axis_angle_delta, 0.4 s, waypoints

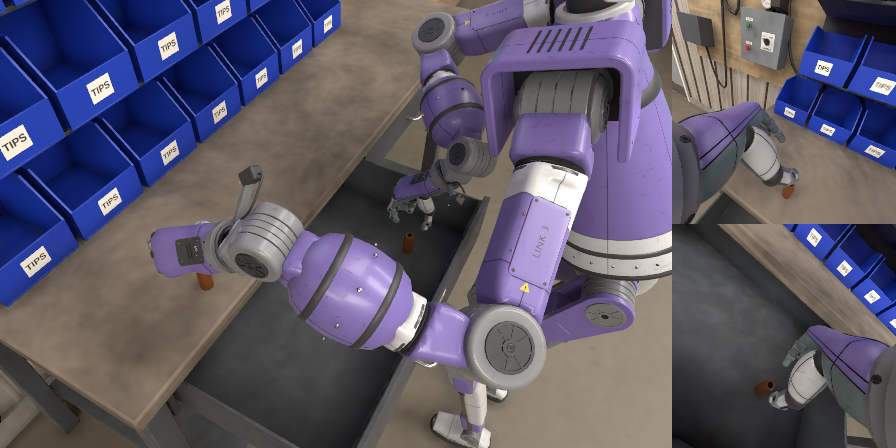R 265 84 94, -6 -4 -100, 99 8 -6, 30, tips 15 16 125, 15 78 125, 6 44 74, -10 40 66. L 472 492 324, 50 -50 -71, -72 -69 -2, 30, tips 15 -16 124, 15 -78 125, 6 -43 74, -10 -40 66. Camera 38 825 890, 33 -60 -73, -88 -48 0

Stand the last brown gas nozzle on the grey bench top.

right position: -0.2 -0.2 -3.5; gripper: 2.2; thumb: 0.0 0.6 -0.1; index: 0.0 -0.5 0.0; middle: 0.0 0.0 0.0; ring: 0.0 0.1 0.0
left position: 0.0 0.0 0.0; gripper: 3.0; thumb: 0.0 0.0 0.0; index: 0.0 0.0 0.0; middle: 0.0 0.0 -0.1; ring: 0.0 0.0 0.0
